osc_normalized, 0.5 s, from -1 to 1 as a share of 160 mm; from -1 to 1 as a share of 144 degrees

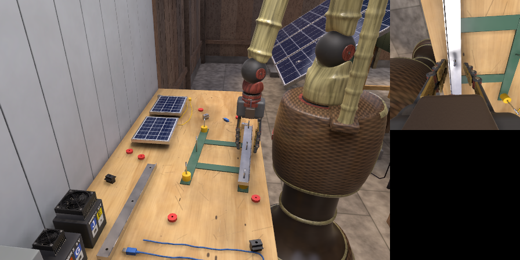R 273 226 48, 0 0 -100, 99 15 0, 47. Base. Camera 136 1117 584, 32 -82 -47, -93 -36 -1

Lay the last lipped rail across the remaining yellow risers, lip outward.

[0.014, 0.021, 0.175, -0.001, -0.003, 0.004, 0.24, 0.000, 0.000, 0.000]
